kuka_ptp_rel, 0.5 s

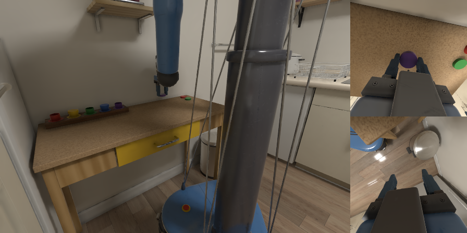R joints 22 -7 117 2 -104 -111, 382 -330 820, 10 0 -99, 99 -1 10, 70. L joints -9 11 99 -2 -105 26, 508 151 834, 8 2 -100, 30 -95 1, 47. Torso joints 672. Base. Camera -542 400 1078, 89 -29 -36, -31 -95 -2

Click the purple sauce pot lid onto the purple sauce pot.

L: PTP_REL {A1 13.58, A2 -3.57, A3 5.81, A4 1.04, A5 -1.93, A6 -13.30}
L: GRIP(41.5)
